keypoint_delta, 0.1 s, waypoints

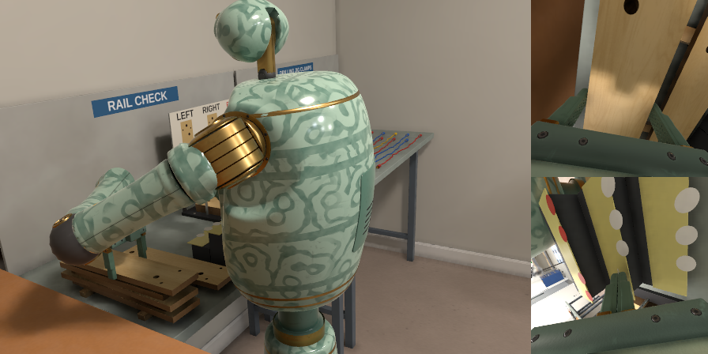R -141 494 1349, 59 72 -38, -60 70 39, 0. L -379 529 1052, 0 100 0, 52 0 86, 91. Base. Camera 623, -2 29 96, 100 6 0

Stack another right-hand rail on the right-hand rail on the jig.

R504487498495506502488511507 L501490500495499491505499508 B500501500
